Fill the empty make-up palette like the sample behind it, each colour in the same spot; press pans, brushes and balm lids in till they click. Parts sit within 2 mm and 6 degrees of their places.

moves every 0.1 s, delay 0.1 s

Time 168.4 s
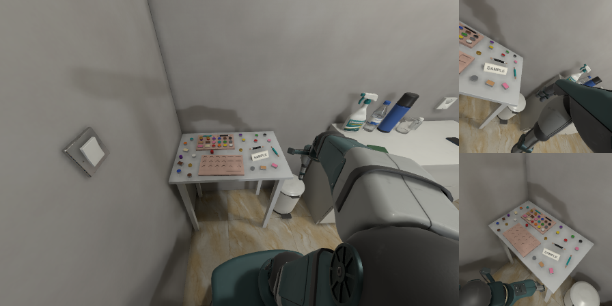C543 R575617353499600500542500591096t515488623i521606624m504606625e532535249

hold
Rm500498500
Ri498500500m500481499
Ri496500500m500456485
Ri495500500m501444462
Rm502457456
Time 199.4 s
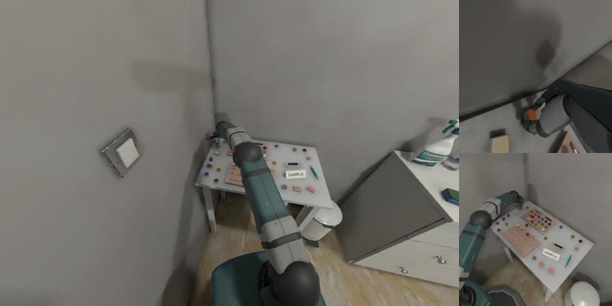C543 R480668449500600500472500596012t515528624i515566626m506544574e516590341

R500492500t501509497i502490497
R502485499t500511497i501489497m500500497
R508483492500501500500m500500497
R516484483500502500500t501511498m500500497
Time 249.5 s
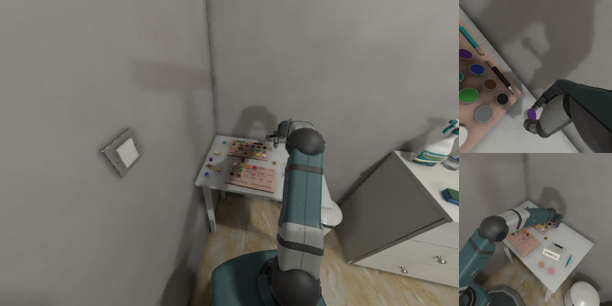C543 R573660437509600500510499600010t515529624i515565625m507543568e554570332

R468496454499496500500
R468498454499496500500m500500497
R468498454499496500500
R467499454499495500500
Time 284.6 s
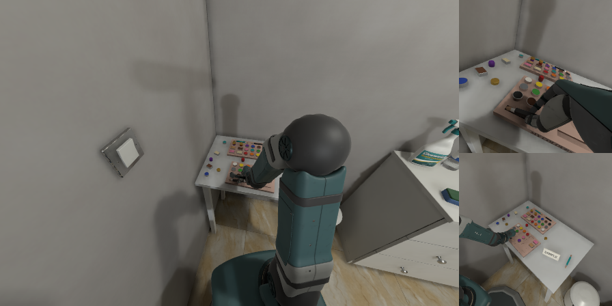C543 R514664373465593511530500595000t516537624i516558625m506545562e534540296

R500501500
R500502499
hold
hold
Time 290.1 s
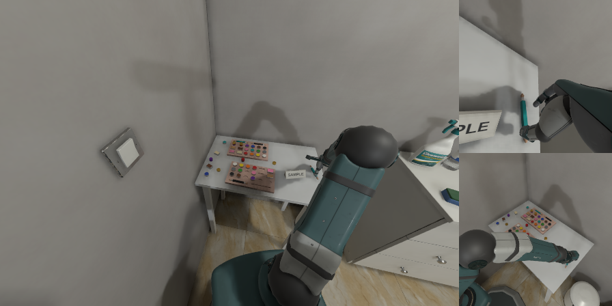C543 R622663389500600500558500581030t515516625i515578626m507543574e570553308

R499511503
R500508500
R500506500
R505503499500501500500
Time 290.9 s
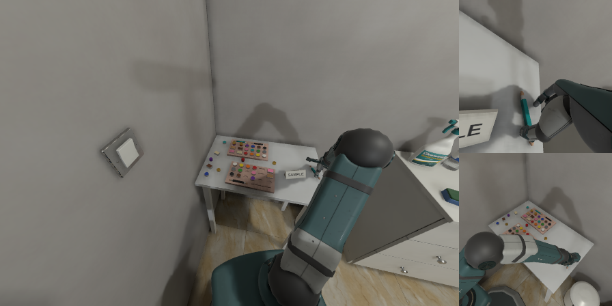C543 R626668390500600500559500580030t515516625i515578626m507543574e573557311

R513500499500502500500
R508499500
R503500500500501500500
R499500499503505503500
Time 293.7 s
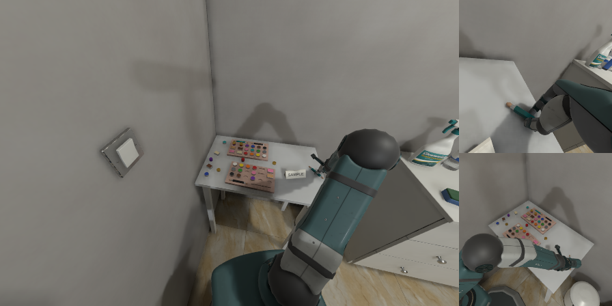C543 R626668389484594529588500548002t515532625i516554626m507543573e574556309

Rm500500497
R500500500499499500500m500500497
R500500501497496498500i501489496m500500497
R500500501495493497500t501507498i501492497
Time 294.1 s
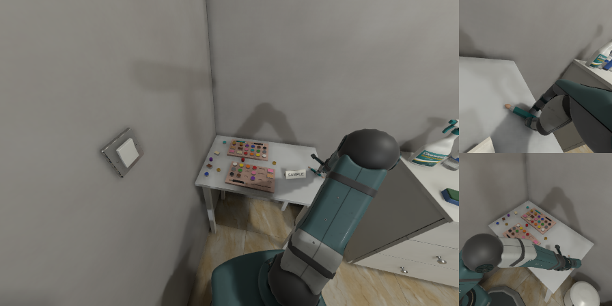C543 R626668389484595528587500549000t515533624i517554626m507543570e574556309

R500500501496495498500t500502499i500498499m500500501
R500499500499498499500t500499500i500501500m500500502
Rt500497500i500503500
hold
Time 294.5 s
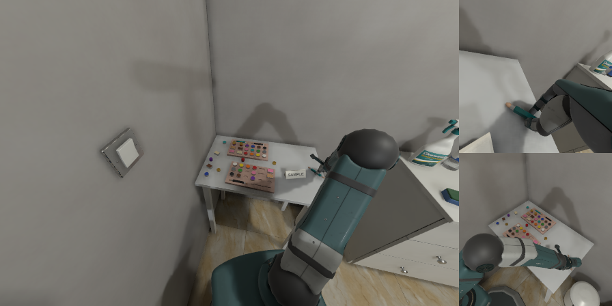C543 R626668389486596523584500554003t514532624i516556626m507543570e574556309

Rt501500500i500501500m500500503
Rt501505500i500495499
Rt501509498i501491497m500500501
Rt500505500i500495500m500500502
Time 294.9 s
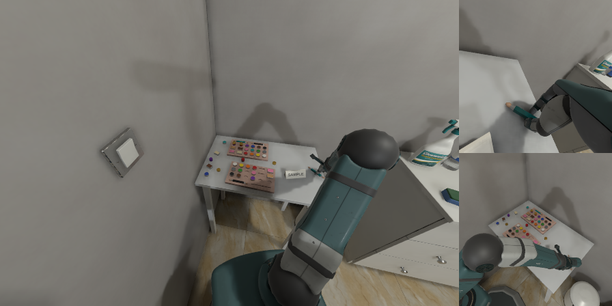C543 R626668389486596523584500554002t515532624i516555625m507543573e574556309

Rt500502499i500498499
Rt501506498i501494497m500500499
Rt501510497i502490496m500500497
R500495500i501491496
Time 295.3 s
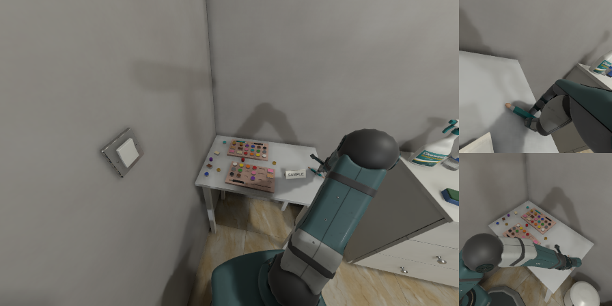C543 R626668389486596523584500554001t515533624i516555625m507543573e574556309

R500487500i501491497m500500497
R495480499499499500500m500500497
R489477497499497500500m500500497
R477476494499495499500
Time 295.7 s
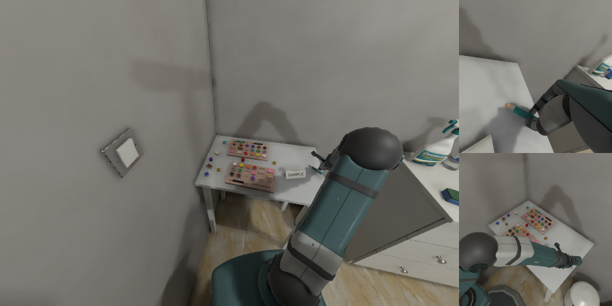C543 R625662389485596522584500555001t515533624i516554625m507543569e572554307

R463478490498493499500m500500497
R454482488498491499500
R451487488497490498500
R450492488497489498500m500500497
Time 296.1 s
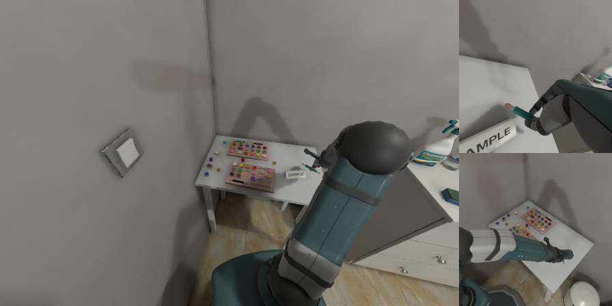C543 R610654384485597518577500563001t515533624i516554625m507544566e563545300

R448495488498489499500
R447497488498488499500
R447498487498487498500m500501499
R448500487498487498500
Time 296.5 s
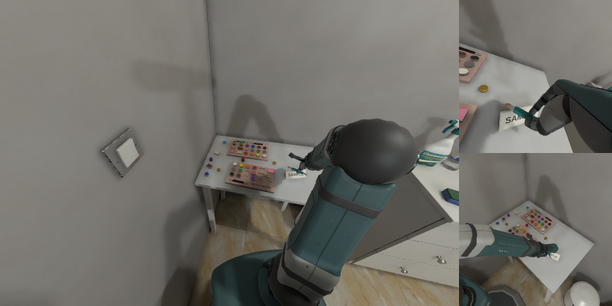C543 R589651378486598513565499576001t515533624i516554625m507544564e553540292

R447502488498487499500
R447504488498486499500
R447506488498485498500
R447509488499485498500
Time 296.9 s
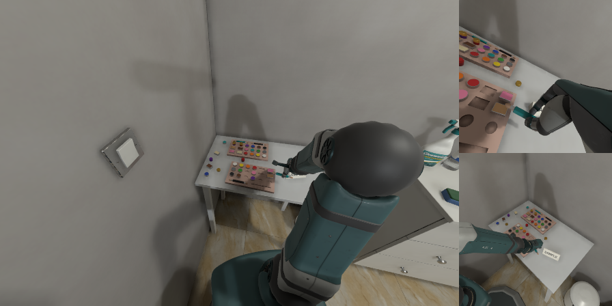C543 R567652372487599508549499587001t515533624i516554625m507545563e546537285

R447512488499485499500
R454514490499486499500
R465515492499489499500
R476514495499493500500
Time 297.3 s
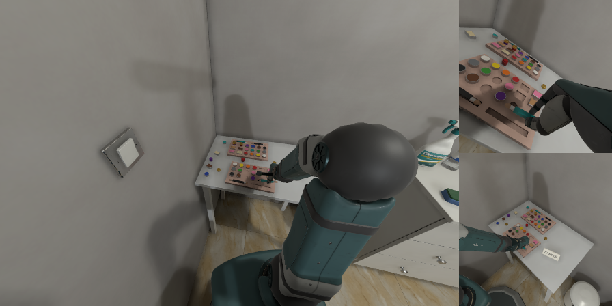C543 R549658367489599504530500595001t515533624i516554625m507545563e542536283

R484510497500495500500
R491507499
R496503500
hold
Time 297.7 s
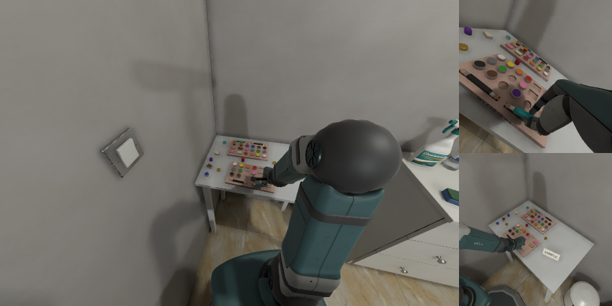C543 R543662366489599503524500597001t515533624i516554625m507545563e541537286

hold
R500500500
R501505499500504503500
R502509498501507505500
R502508498501506504500
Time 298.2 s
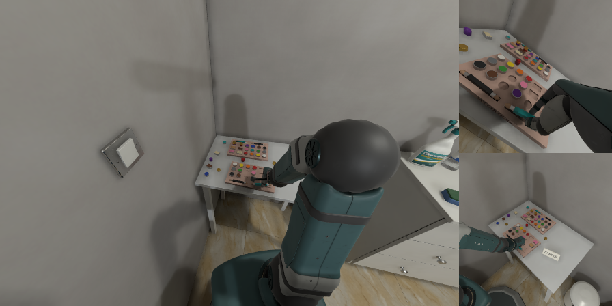C543 R543662365488599503526500596001t515533624i516554625m507545563e541537287

R501505499
hold
R500501501
R501500502
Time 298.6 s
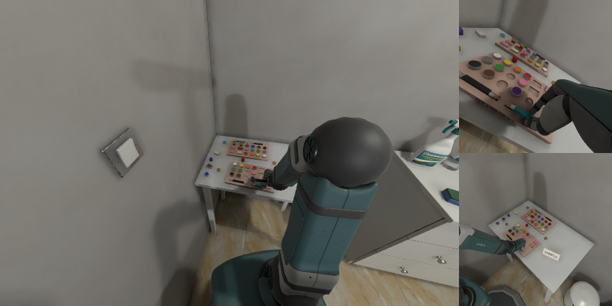C543 R543665365484599505532500595001t515533624i516554625m507545563e541538289

R501500503
hold
hold
R500501499
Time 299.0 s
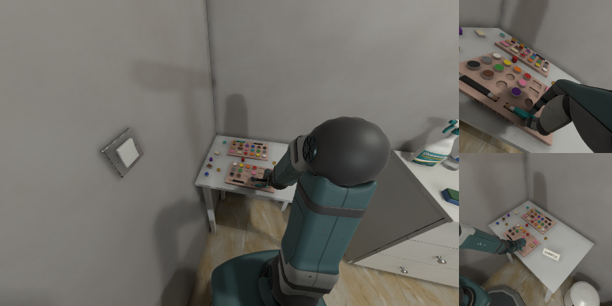C543 R543665366484599505532500595001t515533624i516554625m507545563e541538290

R500501498
hold
hold
hold
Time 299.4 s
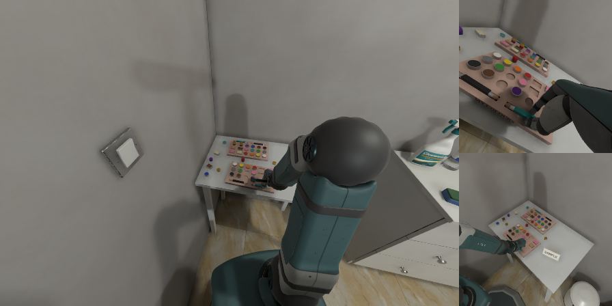C543 R543665365484599505532500595001t515533624i516554625m507545563e541538290

Rt501505499i501496499
Rt501500500i500499500
Rt500498500i500502500
Rt500497500i500502500
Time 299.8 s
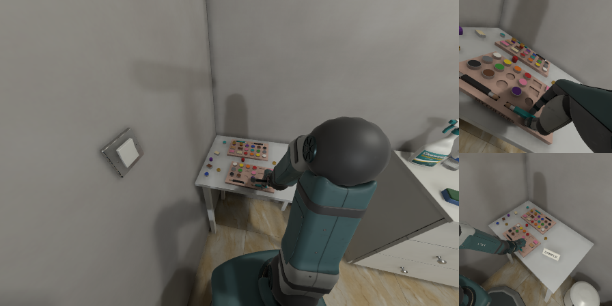C543 R543665365484599505532500595002t515533624i516555626m507545563e541538290

hold
hold
Rt500502500i499504500m500499503
Ri499504500m500500504
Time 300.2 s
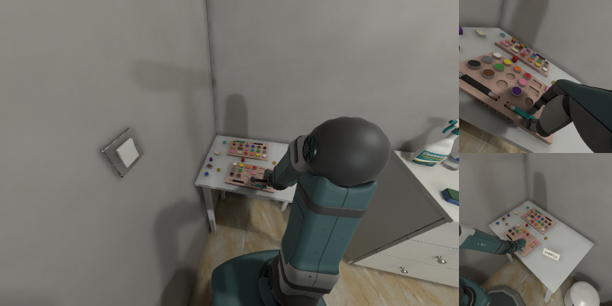C543 R543665365484599505532500595006t515530624i516557625m507545563e541538290

R500497500t500498500i499508500m500497506
R500491500m499499506
R500490500m499500505
Rm499501504
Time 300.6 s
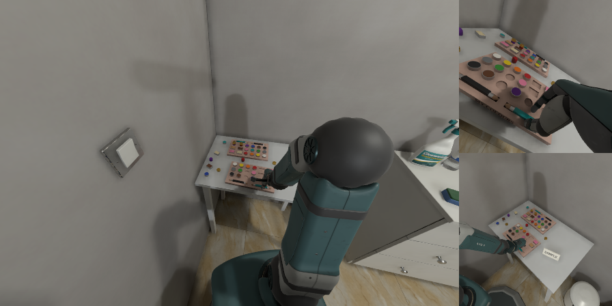C543 R543663365484599505532500595008t515530624i515564625m507542569e541537288

R500499500m500500502
Rm500500502
hold
R494497504500498500500t501495500i500505500
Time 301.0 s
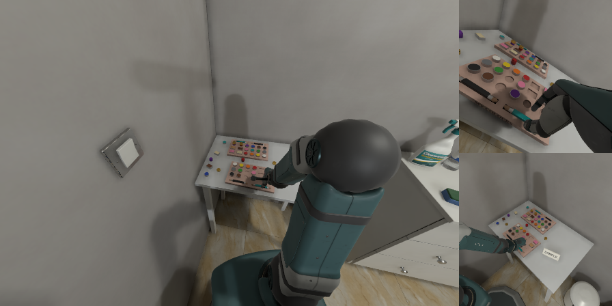C543 R543662365484599505532500595011t515528624i515566626m506543573e541537286

R484493511500494499500
R473491520500489498500
R463493527499486497500t500498500
R456495531499485497500
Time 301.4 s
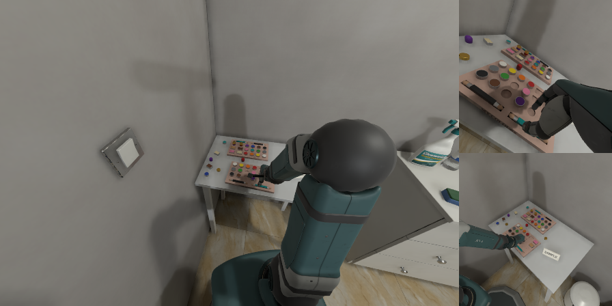C543 R537660370486599504523500597017t515524624i515570626m506543574e539537287

R453496532500485497500
R452497532501486498500
R452499532501486498500
R452500531500487497500
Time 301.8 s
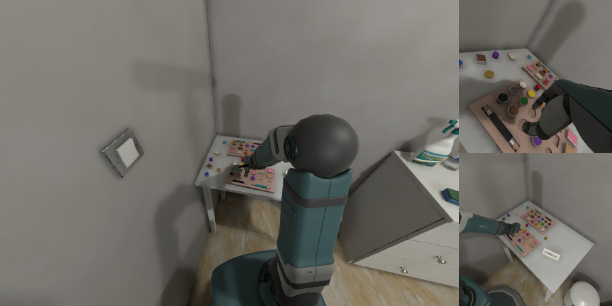C543 R519658383490599500502500600018t515523624i515571626m506543574e535540296

R452500531500487497500
R452500531501488498500
R452501532501489498500
R453502531501489498500
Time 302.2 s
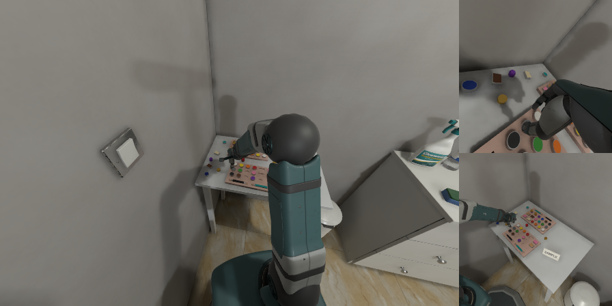C543 R500658396495600498483501598018t515523624i515571626m506543574e528546306

R453503531502489498500
R458503528502491498500
R467504522501493499500
R476504515501495499500
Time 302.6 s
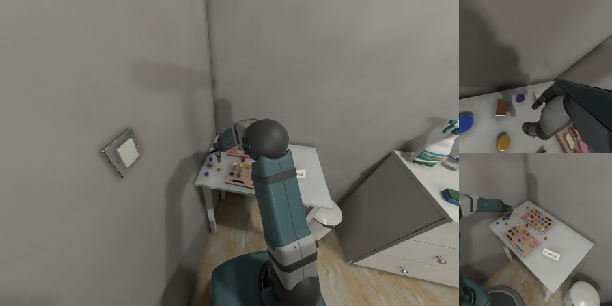C543 R481659410499600499468501595018t515523624i515571626m506543574e519555317

R484504510
R491502505501498500500
R497501502
hold
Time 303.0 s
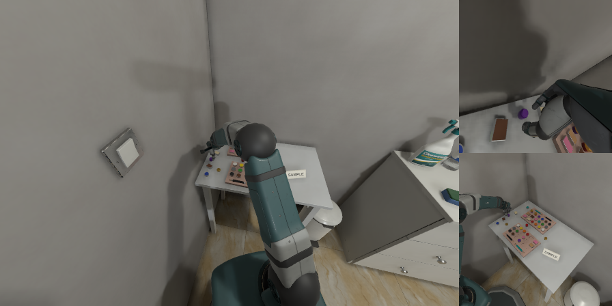C543 R474660414500600500463500593018t515523624i515571626m506543574e516559321

R500500500
hold
R498503501
R494509503
R493513503500499500500
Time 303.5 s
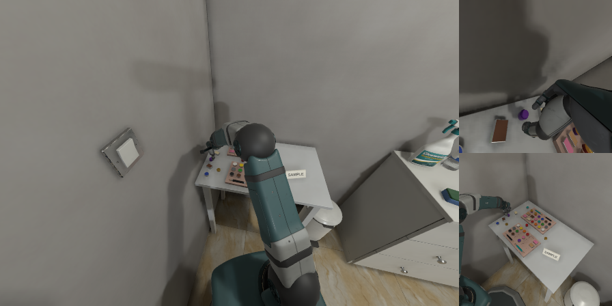C543 R473661415500600500462500593018t515523624i515571626m506543574e515560321

R496513502
R499510500t500505500i500495500
R500507499
R500504500i500494500
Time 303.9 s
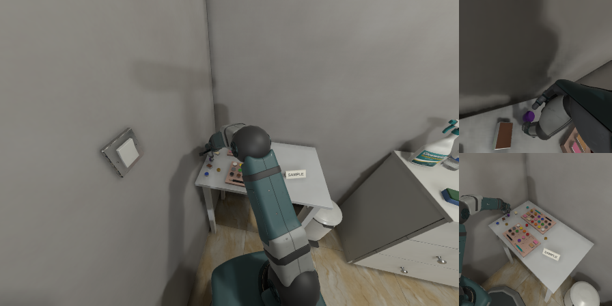C543 R471666416500600500462500592017t515524624i515570626m506543574e514563323

R500502500t500504500i500494500
Ri500494500
Rt499503500i500494500
Rt500501500i500496499
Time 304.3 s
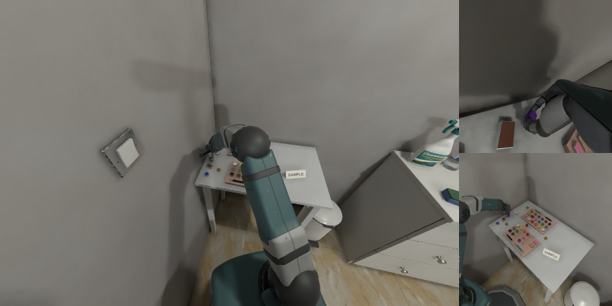C543 R471667416500600500462500592009t515529624i515563626m506543574e514564324

Rt501506498i501493497m500500498
Rt501510497i501490496m500500497
R500495500t501511497m500500497
R500488500t501511497m500500497
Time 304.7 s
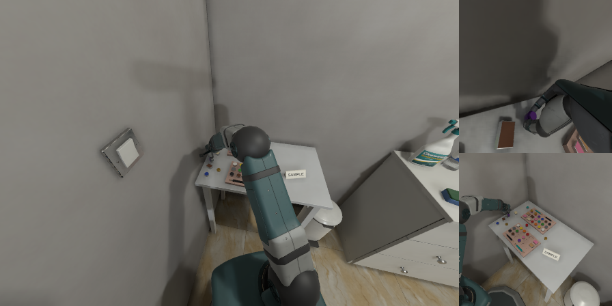C543 R471667415500600500462500592008t515529624i515561625m506543572e514563324

R506483497500501500500m500500497
R515484492500502500500m500500497
R527486486500504500500m500500497
R538489480500505500500
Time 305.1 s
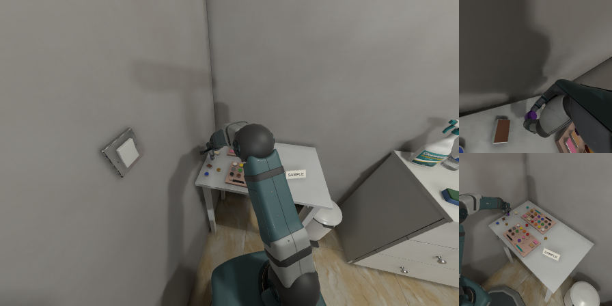C543 R474661414500600500463500593008t516530624i515561625m506544569e516559321

R545492476500506500500m500500497
R548495475499507500500
R548497476499507500500m500500497
R548498476499508500500
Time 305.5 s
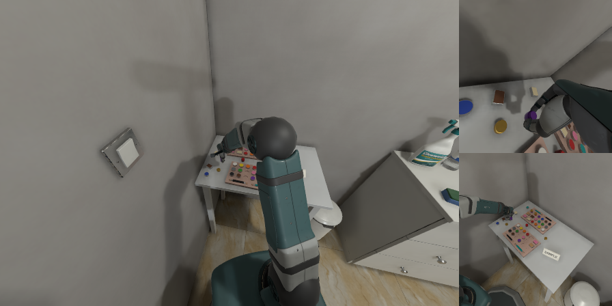C543 R492658404499600500471499596008t516530624i515561625m506544566e524550312

R548498476499508500500
R548499475500508499500m500501498
R548500476500509499500
R549501476499510500500
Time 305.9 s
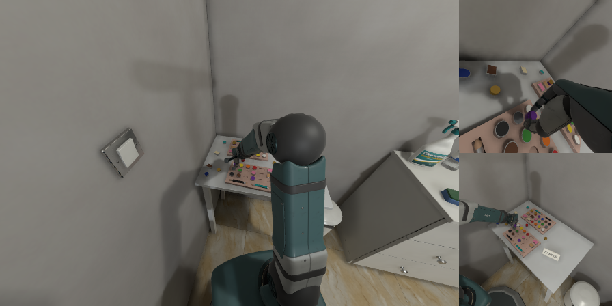C543 R511657394500600501483499599008t516530624i515561625m506544564e531544303

R549501476499510500500
R549502475500510499500
R549503475500511499500
R550505476499512500500
